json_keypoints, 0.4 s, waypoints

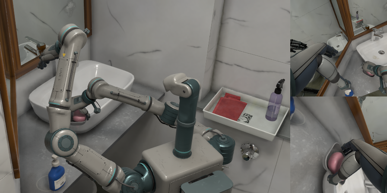R 592 199 169, 29 -12 -95, 39 92 0, 80, tips 15 -3 122, 21 96 121, 4 88 123, -12 91 119, -28 89 104. L 456 303 525, 21 -20 -96, -82 -57 -6, 93, tips 15 10 122, 21 -103 119, 4 -105 123, -13 -106 119, -28 -102 98. Camera -868 728 1292, 72 -44 -54, -49 -87 5
{"right": {"points": [556.6, 214.0, 282.8, 572.3, 153.1, 169.0, 611.0, 245.6, 169.0], "thumb": [14.8, -3.5, 122.0], "index": [21.0, 95.6, 121.1], "middle": [4.0, 88.1, 122.8], "ring": [-12.2, 90.9, 119.1], "little": [-28.2, 89.3, 104.2]}, "left": {"points": [431.2, 327.2, 640.2, 409.9, 271.1, 521.8, 502.7, 335.4, 528.7], "thumb": [15.0, 9.8, 122.0], "index": [21.3, -103.4, 119.1], "middle": [4.0, -104.9, 122.9], "ring": [-12.6, -105.6, 119.4], "little": [-28.3, -101.5, 98.4]}}

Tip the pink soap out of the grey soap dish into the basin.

{"right": {"points": [616.8, 189.2, 302.3, 599.8, 145.9, 183.7, 657.0, 209.6, 183.2], "thumb": [12.7, 33.5, 120.0], "index": [21.0, 78.6, 123.1], "middle": [4.1, 78.3, 121.8], "ring": [-11.7, 83.6, 119.2], "little": [-28.1, 89.3, 104.5]}, "left": {"points": [430.9, 326.8, 640.6, 409.7, 270.8, 522.2, 502.5, 335.1, 529.2]}}
